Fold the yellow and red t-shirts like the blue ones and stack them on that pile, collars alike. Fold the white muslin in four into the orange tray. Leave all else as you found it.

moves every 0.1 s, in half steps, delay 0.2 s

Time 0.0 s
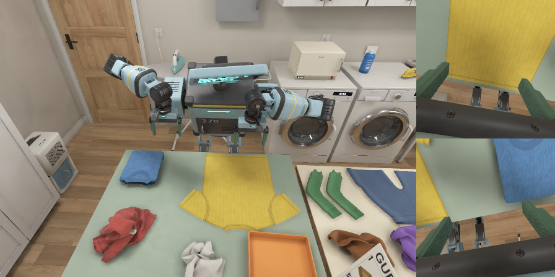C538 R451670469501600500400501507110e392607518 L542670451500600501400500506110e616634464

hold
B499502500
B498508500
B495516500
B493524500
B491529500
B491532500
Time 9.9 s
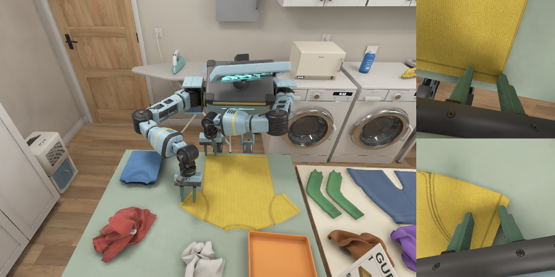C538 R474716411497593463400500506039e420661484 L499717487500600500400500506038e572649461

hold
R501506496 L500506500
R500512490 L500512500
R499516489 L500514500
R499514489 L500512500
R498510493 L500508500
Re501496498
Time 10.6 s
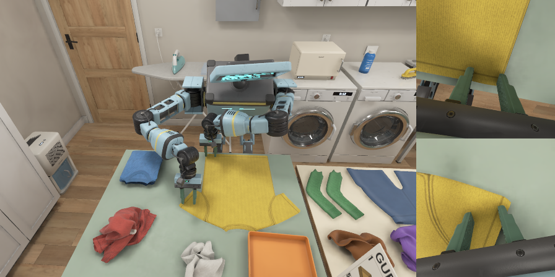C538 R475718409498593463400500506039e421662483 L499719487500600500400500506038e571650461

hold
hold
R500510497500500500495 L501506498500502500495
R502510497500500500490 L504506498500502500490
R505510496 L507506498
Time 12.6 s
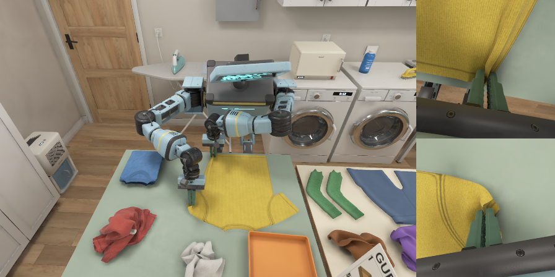C538 R478718408497592462400500507003e423661481 L503719487500600500400500507005e575649460

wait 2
R504504501
R513490500 L506498499
R524470498 L508490499
R528456496 L508482499
R527454498 L508480499
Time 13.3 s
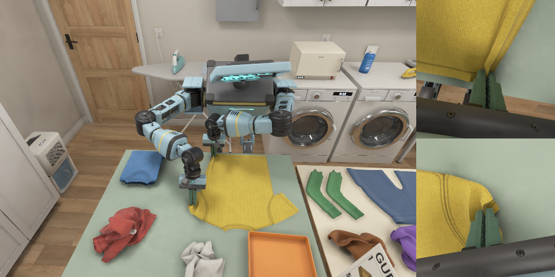C538 R480717408498593462400500506003e424661480 L504719486500600500400500507003e575649460

R527456498 L508482499
R528458496502500501500e524472486 L508482499
R532466497501500506500 L510484500501500506500
R540476498501500511500 L513488500500500513500
R544484496502500514500 L516492499501500516500
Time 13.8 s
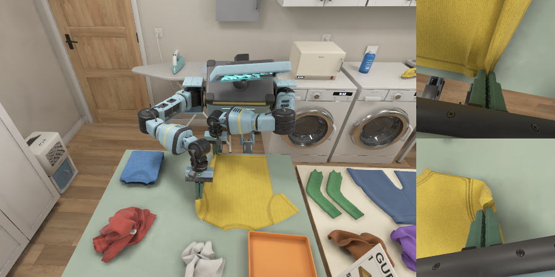C538 R488705407497593463400499507003e429655477 L506714486499600500400499507003e578646459

R544482496502500514500 L514492498502500517500
R542482497501500516500 L513492500502500517500
R542480497501500516500 L513490500502500517500
R542480497500500513500 L514490501502500517500
R544484496500500513500 L516492499502500517500
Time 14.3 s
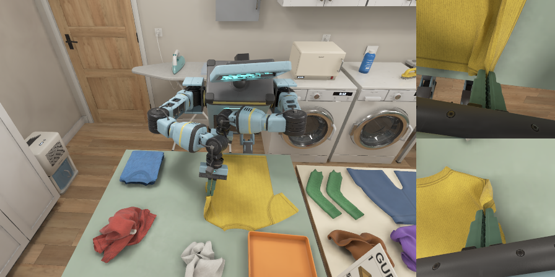C538 R499700407485592463401486506003e442651470 L510711486485599501401485507003e588647457

R546498495501500516500e565488482 L516498499503500520500
R551514496501500516500e572490482 L516502499502500524500
R555520497501500516500 L517504501502500524500
R554520496501500516500 L517504501502500524500e564520499
R554520496501500516500 L517504498503500525500
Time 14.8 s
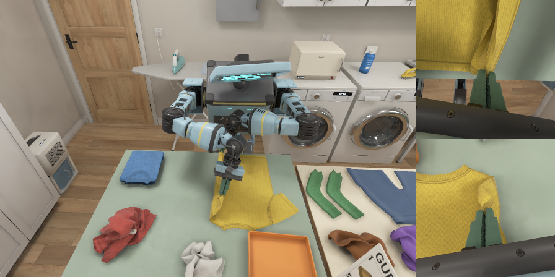C538 R512699406473589464404473506003e459647466 L514711486466594502406466506003e602651455

R551520496502500514500 L516506499502500524500
R532514497501500508500 L510504500501500516500
R511504499
R497500500500500500500
hold
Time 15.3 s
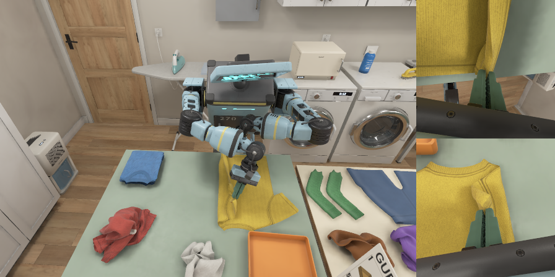C538 R523703405463586465408463506003e477650463 L518711486450586503414450506003e617657456

hold
hold
hold
L500500500
hold
hold
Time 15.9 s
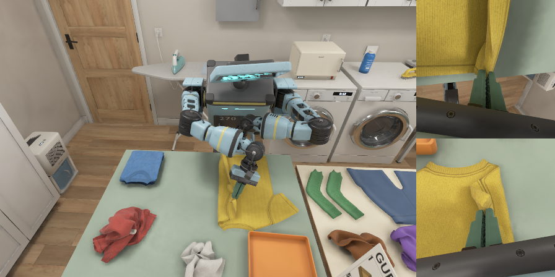C538 R523703405463586465407463506003e477650463 L517711486450587503414450506003e617657456

R511514499501500506500 L500506500501500508500
R521528499501500511500 L503512500502500517500
R528536499502500514500 L506514499503500520500
R527534498500500513500 L504514501501500518500
R524534498500500513500 L502514501501500518500
R523532500500500513500 L502512501501500518500
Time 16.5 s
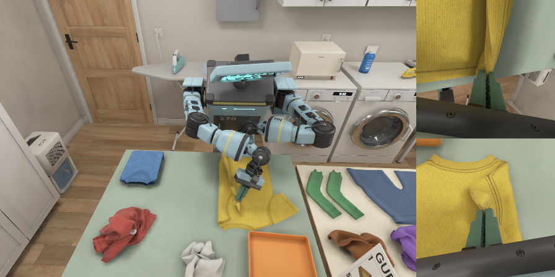C538 R527709405457583466410456506003e485653463 L518714485441581504420441505003e623663457

R516520499 L503506500501500511500
hold
hold
hold
R503498500500500500510 L503498500500500500510
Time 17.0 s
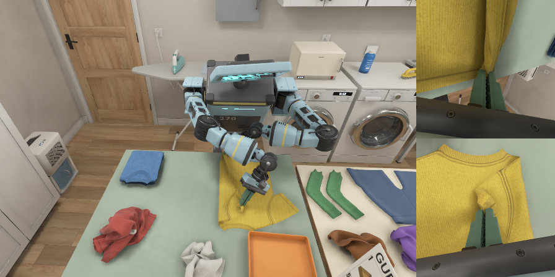C538 R531714405451580466414450506003e495658465 L518716485433574504426433504003e629670460

R506496499500500500517 L506496499500500500517
R506496499 L506494499
R506494499500500500505 L506492499500500500522
R514486501500500497500 L513486500
R522476504501500493505 L520478500500502500527e526474505
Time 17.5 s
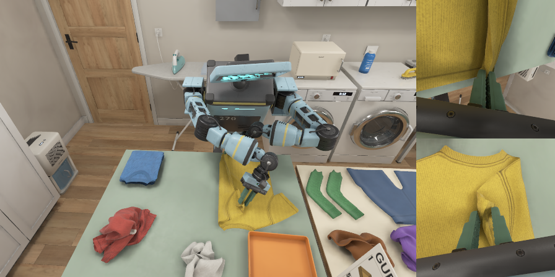C538 R532714405451580466414450506025e495658465 L519715485433575504426433504003e630669460

R526472505500500490500 L524474498
R523472503499500489500 L525474497500500500507
R513468503499500489500 L519472492500498490500
R502464507499500484504 L514470488499500479500
R495464509499500482500 L510466487498500473500
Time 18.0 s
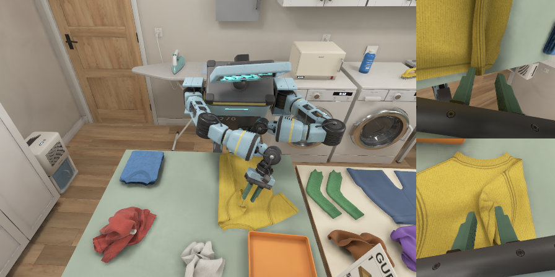C538 R538707406458584465410457506030e496655465 L525709485434575504425434505032e636664462

R495462506498500483500 L511466489498500473504
R499462507498500483500 L514466488498500473500
R499466507499500484500 L514468488497500475500
R498480503500500490500 L506480492499500484500
R499492502500500497503 L501494496499500494500
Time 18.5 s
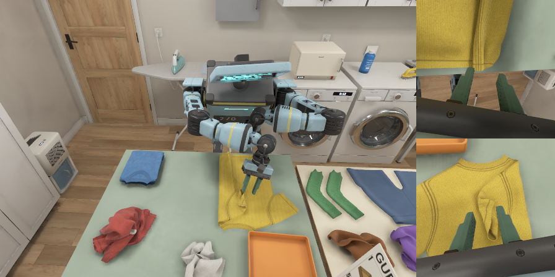C538 R537697408471589464404471506034e487650464 L529700482454589503412454506036e630649461

R500500500500500500500
L502500501
hold
hold
hold
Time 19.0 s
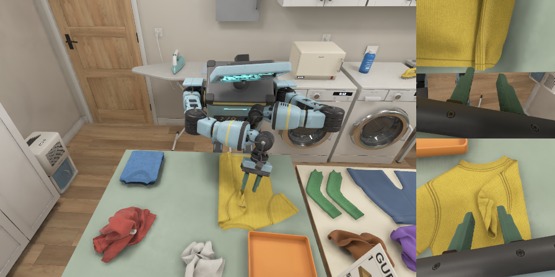C538 R537695408473590464404474506037e484649464 L529698481458591503410458506036e628645461

hold
R489514501499500492493 L489514501500500487494e462482493
R476530504499500484488 L476528502498500476488
R465536503499500482500 L466532502498500470500
R468534503498500483494 L468532503498500470494
R472534504498500483500 L472532504496500472500
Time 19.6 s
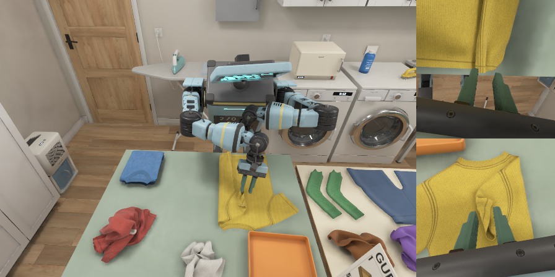C538 R534699409480591464402481506025e478651463 L526702482468595502405468506024e620642459

R472536504499500482494 L475532503496500472495
R469534504499500482500e441520508 L473530502498500470500
R472536504499500484500 L473532502498500473500
R486540502500500490500 L485538503498500483500
R504544501 L502540504
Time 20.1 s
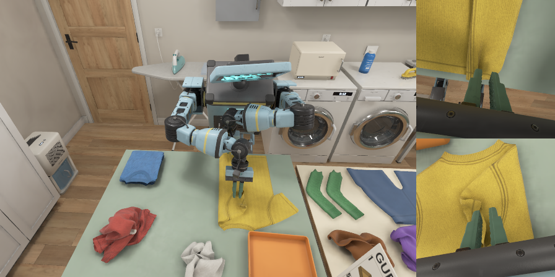C538 R526709409495593463400497507013e461657464 L518710482495600500400495507013e595640458

R525526497 L519524502
R536508495 L526508500
R542498495 L528500499
R541500496 L530500498
R542500495 L530500498
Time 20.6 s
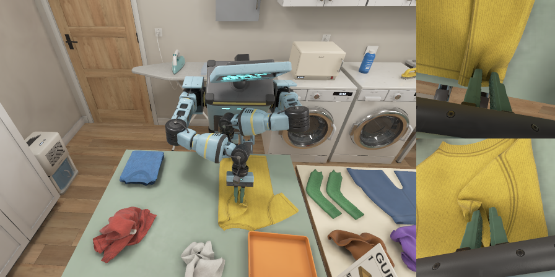C538 R530715409498593463400500507013e461662464 L521717483500600500400500507013e591642457

R542500495 L530500498e528492499
R542500495 L530500498e527490501
R541500496 L527498498
R541500496 L527500498
R539496495500500500509e540492501 L527496498500500500508
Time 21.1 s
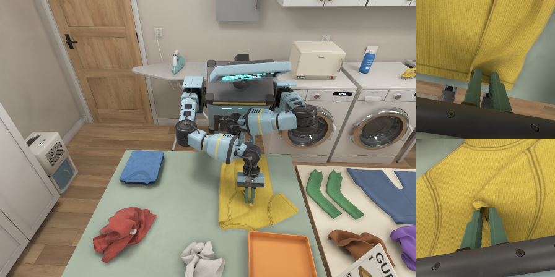C538 R541716408497593463400500507013e473663463 L529717482500600500400500507013e598641457

R525478497 L525478497
R510458500498500499513 L519458495500500500511
R503448502 L515450494
R502452501 L515454494
R503468500 L510470497
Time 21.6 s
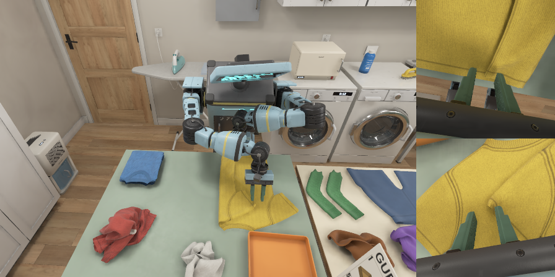C538 R548710407498593463400500507030e481660463 L535711481500600500400500507030e606639458

hold
L500500500
hold
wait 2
R479494517502500501500 L534494486497500500500
R459486534504500501500 L568486471494500501500e579490516
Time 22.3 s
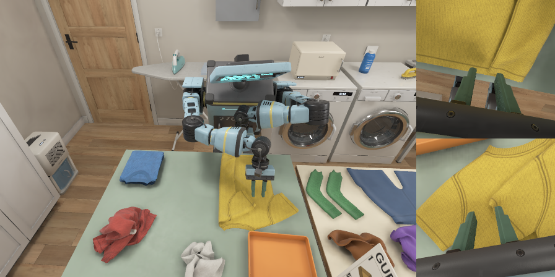C538 R548704407498593463400501507030e481657463 L537705481500600500400500507030e610636459

R450482542507500501500 L583480465493500499500e596486523
R450484542508500499500 L581480467493500499503e594490529
R448484541508500499500 L581482467493500499500
R449484539507500501500e441484510 L581482467493500499500
R450484542507500501500e443488512 L581482467493500499500
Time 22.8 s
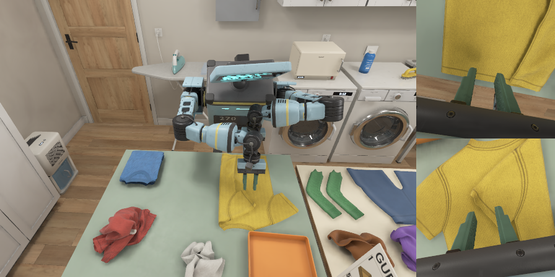C538 R538701415498594466400500507030e469655463 L553702474499600495400500507033e628634464

R450484542507500501500e447492512 L581482467493498499500
R451484540508500499500e445492516 L580482466493498499500
R454484543508500499500 L576482460493500499500
R479496557510500500500 L552494442493500499500
R507504569511500499500 L526502421490500500500
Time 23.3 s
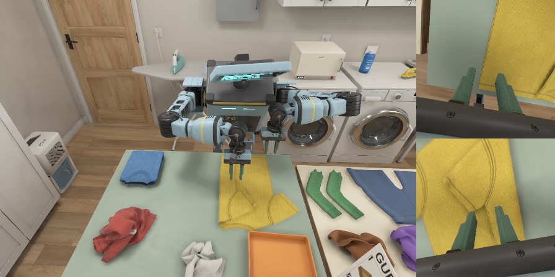C538 R525696426498596472400500506030e453652466 L574697465499599488400500506033e652636477

R520510576511500499500 L513510411490500500500
R521510577511500499500 L511510410490500500500
R523508578513500500500 L513510411490500500500e492506491
R523510578513500500500e514500495 L513510411490500500500
R521510577513500500500e514500495 L511508410490500500500
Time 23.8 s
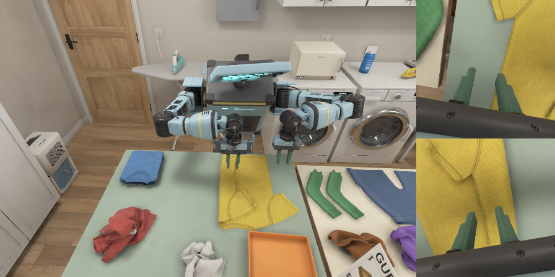C538 R524697444499598481400500506030e450654467 L583697445498598480400500507033e658642480

R520508576511500499500e514502495 L510508412489500501500
R520510579511500499500e519504495 L511510410489500501500
R525510575511500499500 L510510415490500500500
R548516555511500499500 L502516436490500500500
R570524537 L492524458
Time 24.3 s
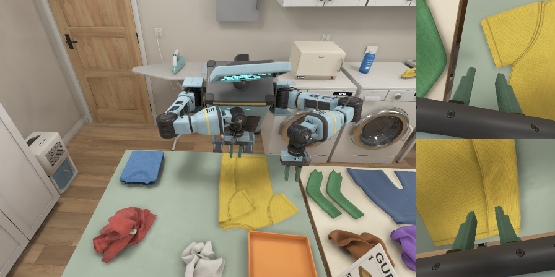C538 R530700465499600491400500506030e454654466 L587700421498596472400500507033e655643476

R582524525504500498500 L489526469494500501500
R583526524503500500500 L490526470494500501500
R583526524503500500500 L489526471494500501500
R583526524504500498500 L489524471494500501500
R583526524504500498500e580510504 L489526471494500501500
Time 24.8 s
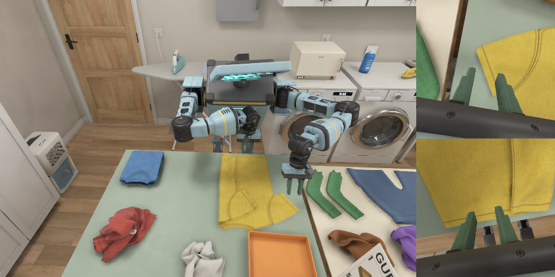C538 R547706476500600497400500507030e472658463 L586706409498594467400500507033e650647472

R577526522503500500500 L489526471
R553532516 L493532482497500500500
R527540508 L496532495
R509528502 L499522502
L500508500
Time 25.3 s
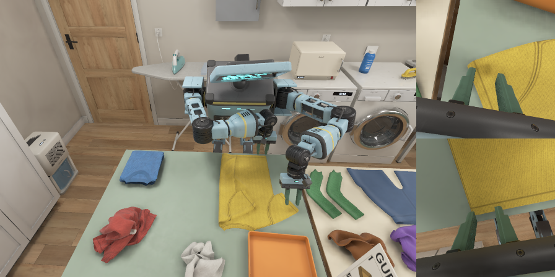C538 R567713482499600500400499507030e492661464 L583713402497593463400500507033e646651468

hold
hold
R498506499 L500506500
R498512496 L500512497e498500499
R498516496 L500516497e497502498
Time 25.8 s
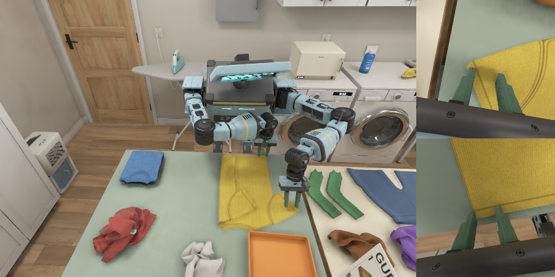C538 R568717482500600500400500507030e493663464 L583716402497593463400500506033e646653468

R498514496 L500514497e498504499
R498508496 Le500504500
hold
hold
hold
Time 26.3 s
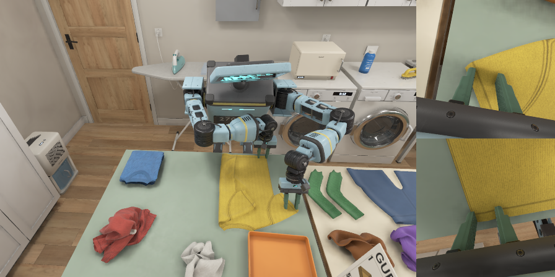C538 R568719482500600500400500507030e493665464 L583719401497593462400500506033e646653468

R498504499500500500497 L500506497500500500495
R497504498500500500495 L497504498
R496504499500500500490 L496504499500500500490
R494504498500500500495 L493504499
R493504499500500500497 L494504501500500500497
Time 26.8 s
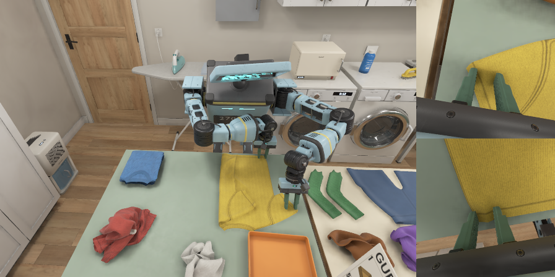C538 R567719481500600500400500507019e493665464 L583719401497593462400500506021e645653468

R493504499 L493504499
R493504499500500500491 L492504501501500498494
R493504499500500500495 L492504501
R493504499500498500497 L493504499502500501497
R492504501500498500497 L493504499
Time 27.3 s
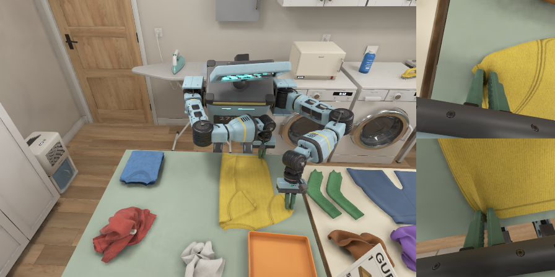C538 R566719481500600500400500507007e491665464 L581719401498593462400500506010e644653467

R492504501500500500500 L493504499500500500495
R493504499 L492504501
R493504499
hold
hold
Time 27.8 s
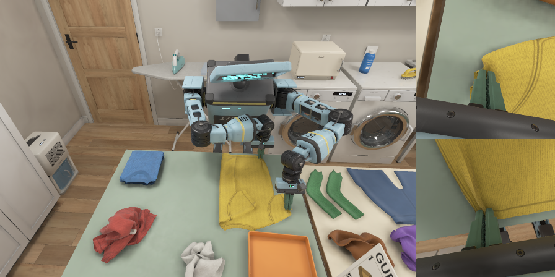C538 R564719481501600500400501507003e490665464 L579719401498593462400500506002e643653466

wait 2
R494498501 L483488502
R492492501 L470474502
R492486501 L465464503e477478490
R493484499e496492499 L468462503e478474493
R494486501e496488499 L468462503
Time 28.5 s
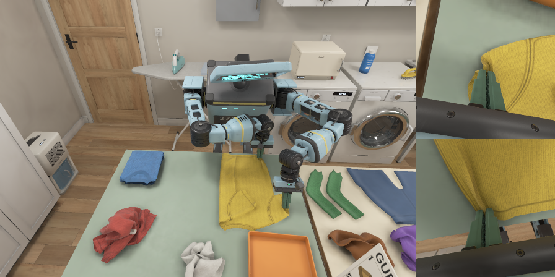C538 R563719482500600500400500507003e489665464 L576716401498593462400500506002e641652465

R494486501 L468466503
R493486499499500492500 L459466501499500494500
R490490500499500482500 L455474503499500484500
R487490500499500479500 L449476504497500480500
R489488501499500479500 L450478502497500480500
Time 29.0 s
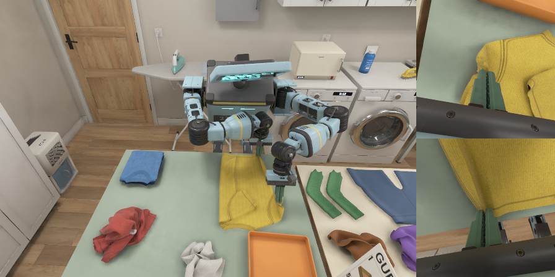C538 R562715482502600500400502506003e486662463 L567707402499593463400502506002e634646462

R492488501497500478500 L453478502499500482500
R490492500497500478500 L454480505499500482500
R490496500500500477500 L454494505498500483500e429486493
R492500501498500476500 L455510503498500483500
R492502501498500476500 L458516503498500483500
